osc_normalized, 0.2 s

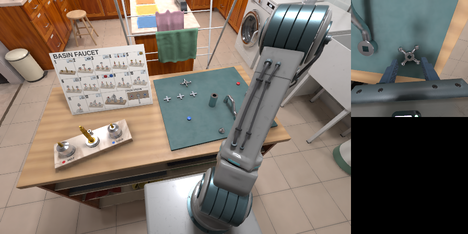R 406 -361 63, 0 0 -100, 31 -95 0, 50. Base. Camera -4 136 681, 58 -11 -80, -19 -98 0

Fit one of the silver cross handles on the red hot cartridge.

[0.007, 0.003, -0.121, 0.002, 0.001, 0.041, 0.09, 0.000, 0.000, 0.000]
